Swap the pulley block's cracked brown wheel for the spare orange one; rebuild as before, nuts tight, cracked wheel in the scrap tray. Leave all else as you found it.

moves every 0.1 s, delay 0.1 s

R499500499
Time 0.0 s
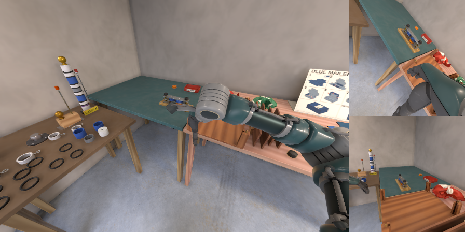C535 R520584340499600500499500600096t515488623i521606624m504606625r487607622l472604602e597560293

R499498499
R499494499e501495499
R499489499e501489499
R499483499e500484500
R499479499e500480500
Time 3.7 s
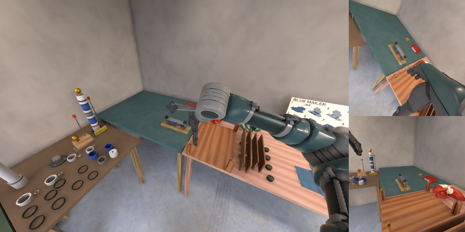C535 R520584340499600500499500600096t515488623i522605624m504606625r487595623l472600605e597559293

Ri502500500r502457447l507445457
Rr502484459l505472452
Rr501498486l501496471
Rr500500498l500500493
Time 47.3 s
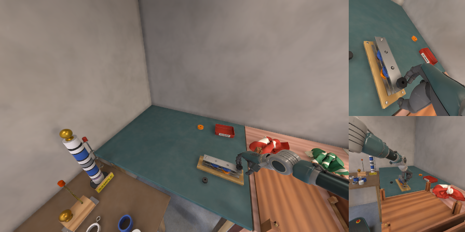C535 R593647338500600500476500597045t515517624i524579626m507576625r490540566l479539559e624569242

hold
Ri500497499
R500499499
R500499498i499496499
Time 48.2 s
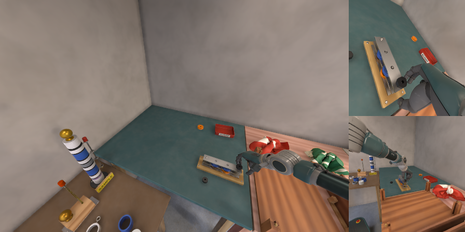C534 R593647338500600500476500597045t515517624i524579625m507576625r490540566l479539559e624569242

R474499490i499494500
R473499481i500493499
R483499475i500495499m500498500
R500500473i500501500m500494499
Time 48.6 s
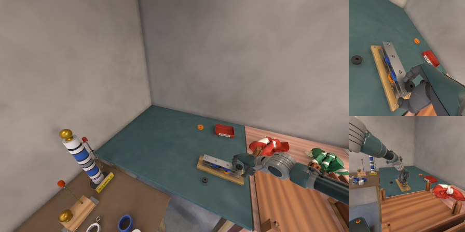C535 R585646333500600501476499597045t515517624i523573625m507583626r490540566l479539559e624568241

R517501477i500504500m499492499
R529501489m498492499
R534500503m498495499
R525501517m498499500
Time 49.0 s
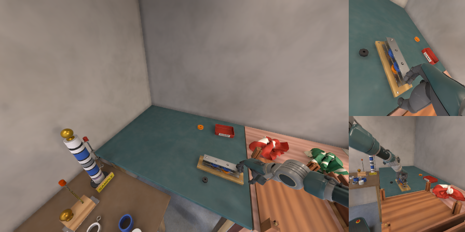C534 R592646327500600501476499597042t515517624i523576625m506573625r490540566l479539559e625563235

R512500524m500502500
R495499525i501503501m500503501
R481499520i501504501
R470499508i501504501
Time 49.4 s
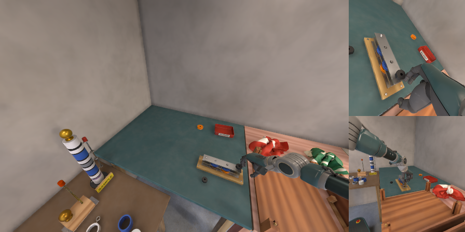C534 R596646336500600500477500597042t515517624i523574625m506575625r490540566l479539559e624566239

R465499497t500503500i502502500m500498500
R481498499t500505500i501496500
R499499507500502500500t500510498i500493499m500494498r500500498l500501498
R506500508500513500500t501515497i499491499m500491498r500500497l501500497
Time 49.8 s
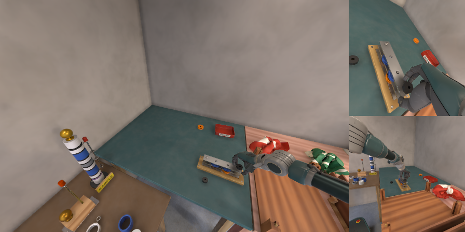C534 R588646338500600500477500597040t515521624i524576625m506575626r490540566l479539559e624570243

R503500503500525500500t501515497i499491499m500492498l501500497
R499499500500533500500t500493501i500501500m501502501r500500502l500500502
R498498500500540499500t500489502i500503501r500500502l500500502
R498498500500544499500t500488502i500504501
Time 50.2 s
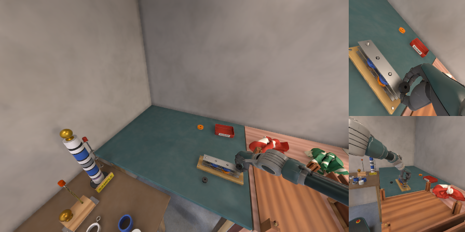C534 R589646340499600499514501599029t515527623i524571625m506570624r490540564l479539558e623572245

R499499500501546499500t500495501r500500501l500500501e491517525
R500499500500547499500t499500500i500501500
R499498500500547499500t500502499i500499499
R499499499499546499500t500506499i500494499m500496500
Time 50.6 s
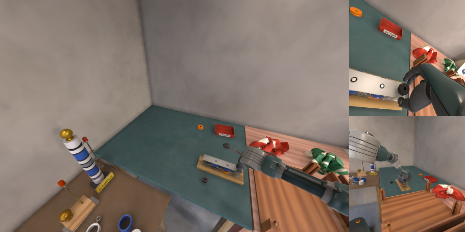C534 R589646340499600500572501569039t515519625i524574626m507573625r490540566l479539559e620579254

R499499499499546499500t500505500m500495500
R499499499499541499500i500496500e481516530
R498499499500524499500t501498500i500496500m500495500
R499499499500509499500t501498500m500495500
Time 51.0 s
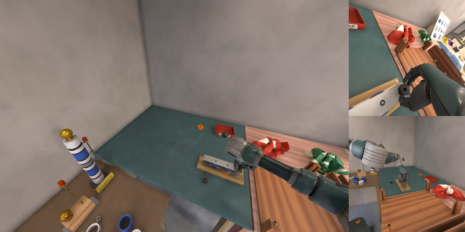C535 R589646340499600500599501516031t514523624i524568625m507568625r490540566l479539559e613587267

Ri500496500m500495500
Ri500496500m500495500
Rm500495500
R498498499t500502500i500501500m500499500
R498497499t500507499i500499499m499498498r500500499l500500499
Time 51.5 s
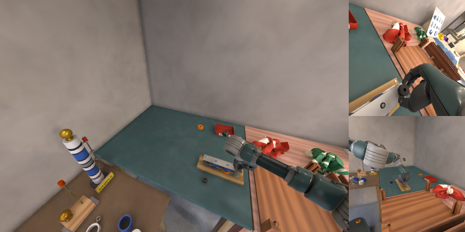C534 R589646339500600500599500513028t515521624i524564625m507563626r490540566l479539559e611588269

R498497499500493500500t501513497i499495498m499495497r500500497l500500497
R499498499500472500500t501518496i499492498m499492496l501500497
R499498499500453501500t501516496r500500497
R499498498500445501500t501513497m500492497r500500497l501501498
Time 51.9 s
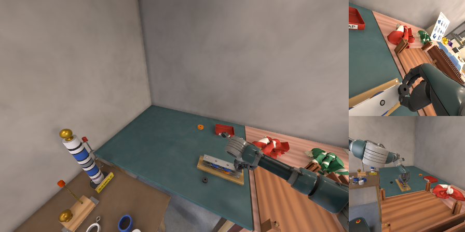C535 R589646339500600500596500529024t515525624i524564625m506563625r491540563l479539557e614586265

R499498498501443500500t501514497i499492498m500491497l500500498
R498499498501442500500t500514497r500500497l500500498
R498499498500445501500r500500497l500500498
R498499497500454501500t499513496i498491497l500501498
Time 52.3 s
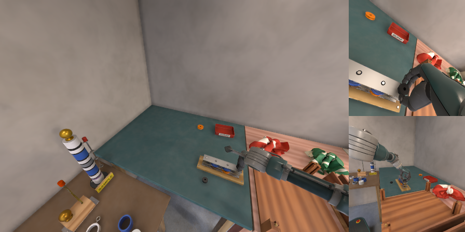C535 R589646340500600500544500590023t516526624i524565625m506563625r491540561l479539555e622576250

R499499497500462501500
R499499497500466501500t499513497i498490497m500490496r499501498l500501498
R499499497500467501500
R499499497500468501500
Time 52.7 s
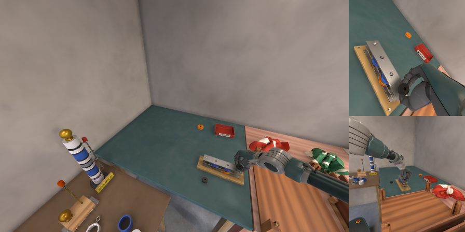C535 R589645340500600500486500599023t516526624i524565625m506564626r490540558l479540553e623571243

R499499497500469501500r500501499l500501499
R499500497500469501500
R499500496499465500500e496508515
R499499496499461501500r500502499e494510520
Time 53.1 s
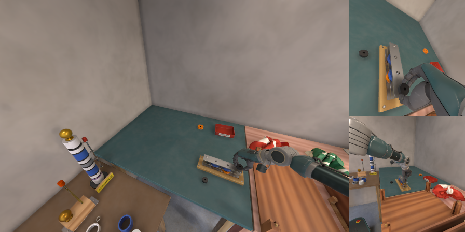C535 R589645340500600501445500583023t515526624i524565625m506564626r490541556l478542551e623572245

R499498497500465501500
R500497497500480501500
R500497497499493500500
R500498497
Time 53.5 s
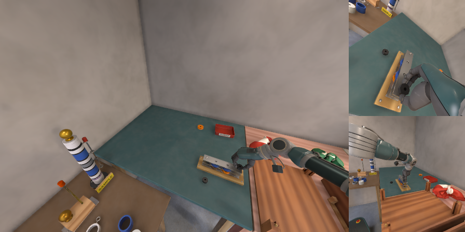C535 R589645340500600501414499551023t514526624i524565625m506564626r490543556l478542551e621575251

hold
hold
R500494497
R500489496499501500500
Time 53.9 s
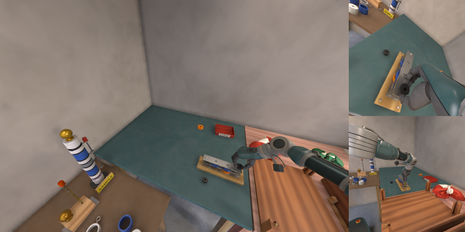C535 R589645340500600501414500550023t514526624i524565625m506564626r490543556l478542551e621575252

R496485490499507500500
R490486485500513500500t501509498i499495499m500493498
R485490480500517499500
R483496476499519500500
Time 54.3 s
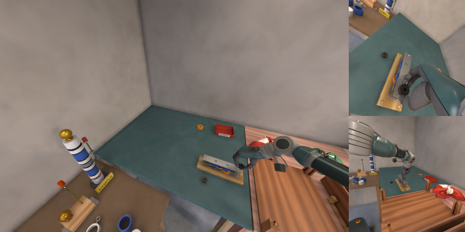C535 R587640337500600500419500558023t514525624i524563625m506563625r490543556l478542551e623572247

R483499476500520500500t501511497i499494498m500493497
R484500477500520500500t501513497
R484500478500519500500t501515496i498493498m500492496
R485501479500519500500t501516496
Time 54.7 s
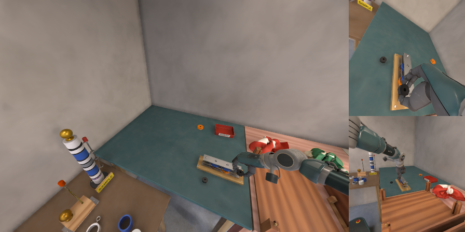C534 R581639327500600500438500578024t515524624i524563625m506562625r490543556l478542551e625565238

R486506481500520500500
R489512484499520500500
R492518490500520500500
R496523495500520500500
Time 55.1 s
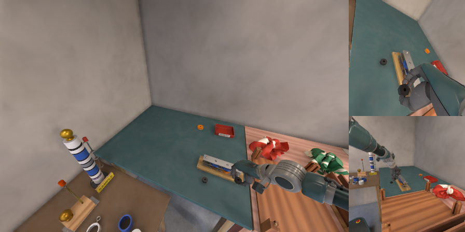C534 R576642320500600500462500592023t515524624i523563625m506562625r490543556l478542551e625562233

R498527499500520500500t501510498i499495499m500495498
R499530500500519500500
R499532500501515500500
R499532499501511500500
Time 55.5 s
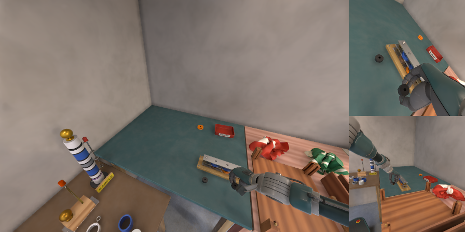C534 R575653319500600499489500599024t515524624i523564625m506563625r490543556l478542551e625567238

R499527499
R499519499500502499500
R499510499
hold
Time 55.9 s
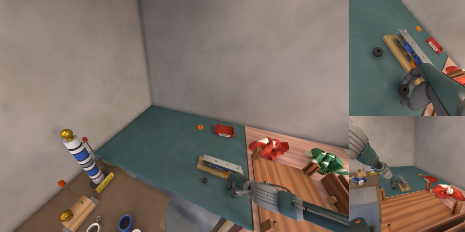C534 R575665319500600500498500600024t515524624i523564625m506563625r490543556l478542551e624574242

Rt500512497i499494498m500494498
R500501499t500513497
Rt500511497i499495498m500495498
R500500499t500504500i500498500m500498500
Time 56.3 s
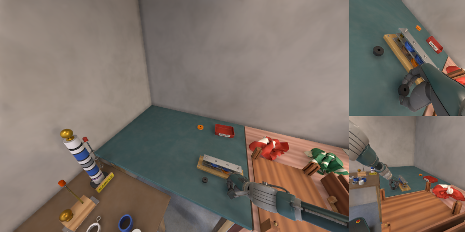C534 R575665319500600500499500600024t515524624i523563625m506563625r490543556l478542551e624574242

Rt500499500i500501500m500501500
Rt500499500i500502500m500502500
Rt501498500i500502500m500502500
R499499499t501498500i500503500m500503500
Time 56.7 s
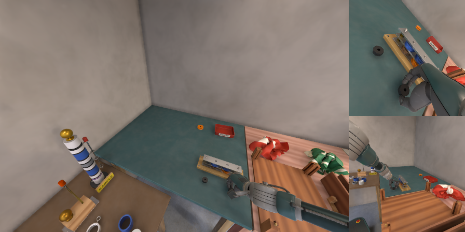C534 R575665319500600500499500600027t514522624i523565625m506564625r490543556l478542551e624574242

R499497499t501495500i500507500m500507500r500499501l500499501
R499490499t500495500i500508500m500509500r500499502
R499483499t500498500r500498506l501498505
R499475499500503500500t500501500r500499504l501499504
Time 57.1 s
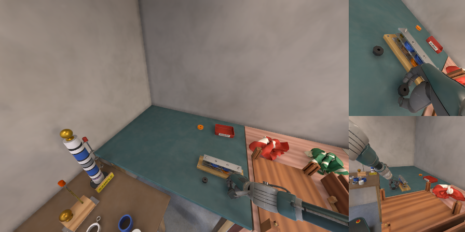C534 R575664319500600500499500600037t515518624i523571625m506570625r490542557l478541552e624573242

R500470500500507500500r500499503l501498504
R498462505500511500500r500498503l501498503
R497461511500514500500t500498500i500503500m500503500r500498503
R494473526500516500500t500492500i500508500m500508500r500499503l500500502
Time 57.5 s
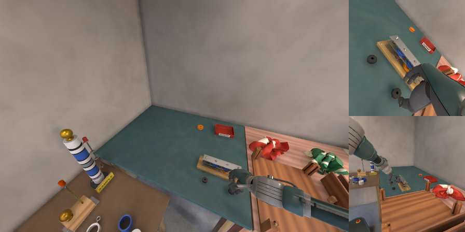C534 R575652320500600500508500600040t515519624i523574625m506574625r490540562l479539556e624569240

R491489541500517500500i500508500e491522538
R490498549499516500500
R490500548500514499500r500501501l500501501
R491505539500510499500r500501501
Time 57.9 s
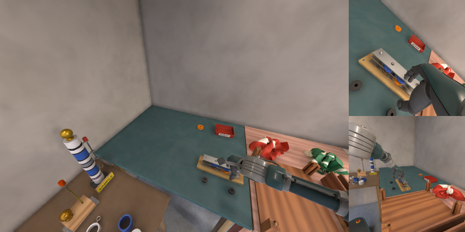C534 R572644335499600500531500595055t515512624i524582625m506582625r490539564l479538558e621576253

R493509531501506499500r500501501
R496513518501503500500
R497515507
R499510501
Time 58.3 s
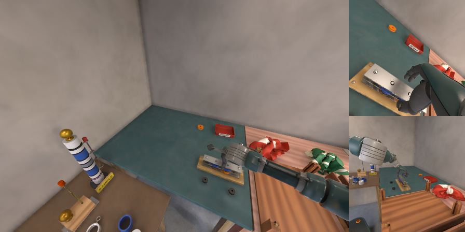C535 R570648348499600500541500591056t515511624i524582625m506582625r490540565l479539559e615584264

hold
R499500499
hold
hold
hold
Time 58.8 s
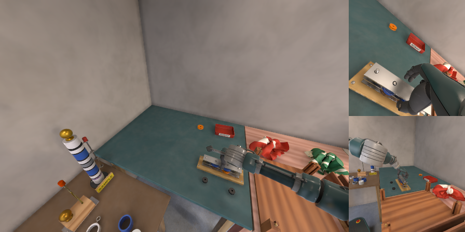C534 R569651349499600500541500591056t515511624i524582625m506582625r490540566l479539559e614585265

hold
R499499499
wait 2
R498499499500500499500t500505500i500495500m500495500
R497500499
R497500499t500505500i500495500m500495500
Rt500504500i500495500m500495500
Rt500504500i500495500m500495500
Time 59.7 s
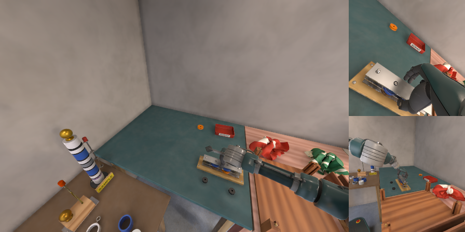C534 R569651349500600500541500591047t515515624i524578625m506577625r490540566l479539559e614585266

Rt500504500i500495500m500495500
Rt500504500i500495500m500495500
Rt500499500i500495500m500499500
Rt500505500i500498500m500497499
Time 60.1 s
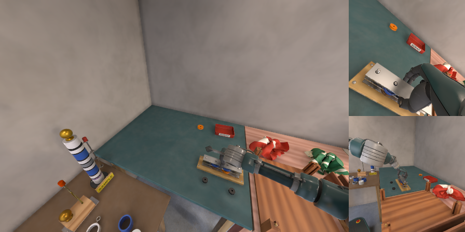C535 R569651349500600500541500591039t515518624i524572626m506572626r490540566l479539559e614585266

Rt501517497i499494498m500492497r500500498l500500498
Rt502528493i499489497m500487495r500500497l501500497
Rt502529491i499487496m499487495
R499499499t502529491i499485496m499485495r500500497l501501497
Rt502528492r500500497
R499496499l500500498
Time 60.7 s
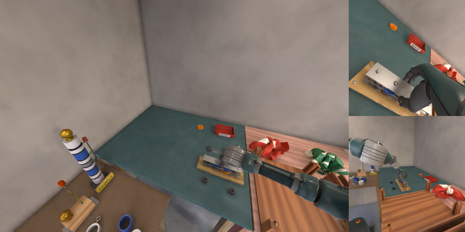C535 R569651349500600500541500591035t515521624i524571625m506572625r491540562l479539556e614585266

R499492499r499500497l500500498
R499482499
R498475497r500501497l500501498
R495475490
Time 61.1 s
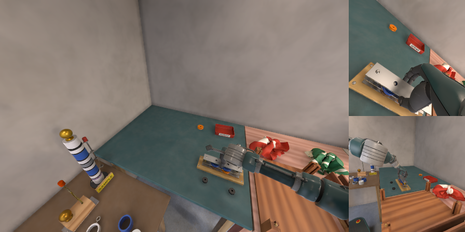C535 R569648348500600500541500591035t515520624i524571625m506571625r490540559l479540553e614584265

R491481481
R486489468r499501499l500501499
R482497458
R480505455
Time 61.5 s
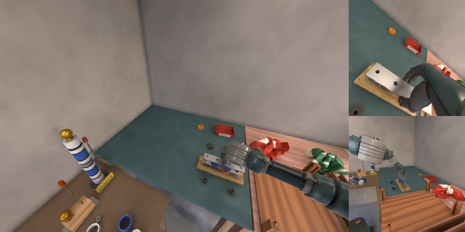C535 R565640341500600500541500591035t515520624i524571625m506571625r490541557l479541552e616582262

R482512459r500501499e503501491
R488526473e500505496
R494538488
R498541497
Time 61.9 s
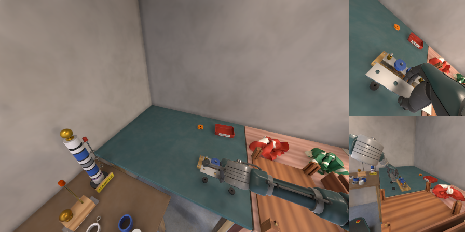C534 R559646326500600501541499591035t515520624i524571625m506571625r490542556l478542551e618583259

R499534499
R499524499
R499516498
R499508499
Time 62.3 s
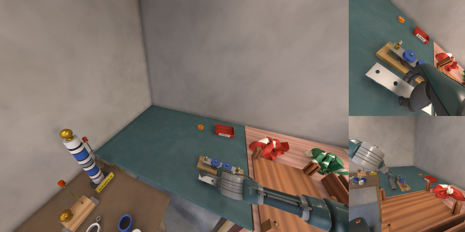C534 R559661325500600500541500591035t515520624i524571625m506571625r490542556l478542551e616589259

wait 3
Rt501515497i499493499m500492498
Rt500501500i500499500m500499500
Rt500499500i500501500m500501500
R499499499t500499500i500502500m500502500
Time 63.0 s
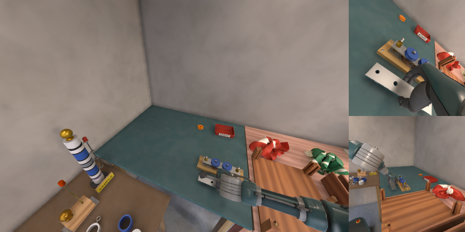C534 R559663325500600500541500591037t515520624i524572625m506572625r490542556l478542551e615590259

Rt500499500i500502500m500502500
R499497499t500498500i500503500m500503500
R499491499t500492500i500508500m500508500r500500503l500499502
R499483499t500494500r500499504l501497503
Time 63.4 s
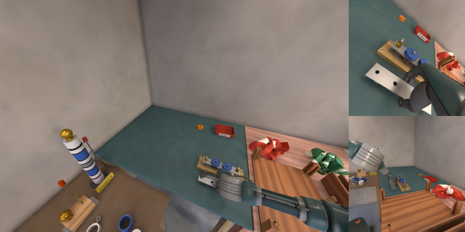C534 R559662325500600500541500591043t515517625i524575625m506575626r490542556l478542551e615589259

R499473499r500497504l501498505
R500465500r500499505l500499503
R508460504l500500502
R518462509t500505500i500497500m500497500r500500505l500500504
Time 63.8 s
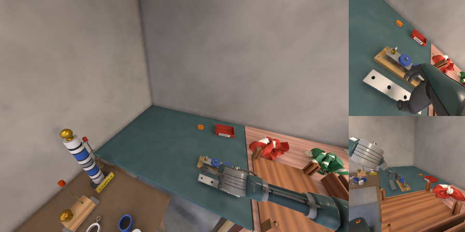C534 R559650325500600500541500591055t515512625i524581625m506582626r490540562l478539556e617586259

R532476516t500510500i500491500m500491500
R543491521t500503500i499499500m500498500
R550499524t501511498i499494499m500494498r500500499l501500499
R548502524t500503500i500497500m500496500r500500501l501500500
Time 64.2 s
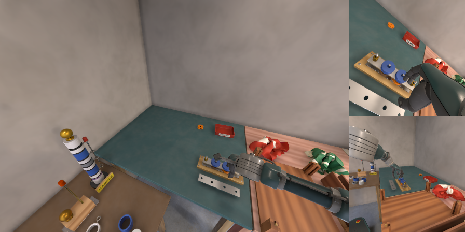C534 R574642333500600500541500591044t515518625i524577625m506576626r490540566l478539559e621577253

R537512518t500503500m500495500
R524523511t499501501i500497501m500496501r500500501l500500501e500500500
R511527505t500505499i500498500m500498499
R503523501t501517496i499492498m500493497r500500497l500500498
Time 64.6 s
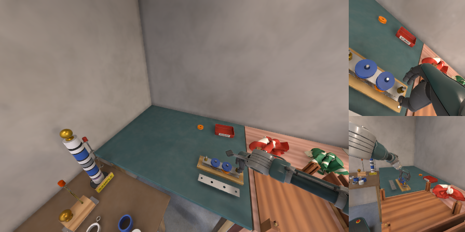C534 R588649340500600500541500591034t515522624i524572626m506571625r490540566l479539560e622575250

R498514498500500500500t500502500i500498500m500498500r500500499l501500500
Rt500508498i499495499m500495499r500500498l500500499
R499500499t499491502i500502501m500503502r500500501l500500501
Rr500500501
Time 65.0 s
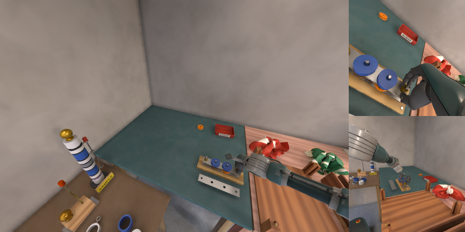C534 R589653340500600500541500591020t515531623i523567625m506566624r490540565l479539559e621577251

Rt500497502i501500501m500500501
Rt500504500i501496500m500495500
R499500499t500506500
Rt500506500i500495500m500495500
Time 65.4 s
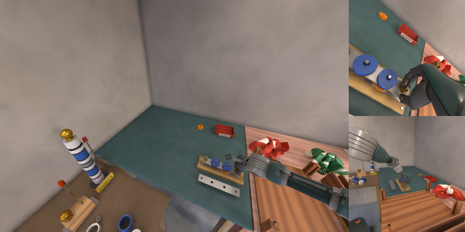C534 R589654340500600500541500591022t515528624i524566625m506566625r490540566l479539559e621577251

R500499499i500495500m500495500
Rt500504500i500495500m500495500
Rt500505500i500495500m500495500
Rt500500499i500495500m500495500
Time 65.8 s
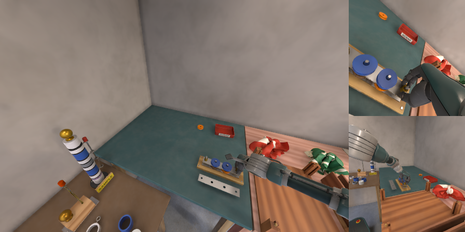C534 R589654340500600500541500591013t515532625i524561625m506560625r490540566l479539559e621577251

Rt500503499i499499499m500499499
Rt501508497i499498498m500498498r500500499l500500499
Rt501514496i499497498m499497498r500500497l501500497
Rt501515496i499495499m499495498
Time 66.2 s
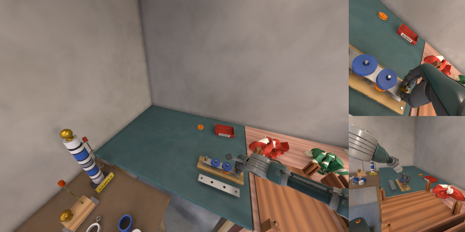C534 R589654340500600500541500591011t515533624i524560625m507559625r490540565l478539559e621577251

Rt501513496i499494499r500500497
R499496500m500495498r500500497l501500498
R499492500l501500498
R499485500r500500497l500500498
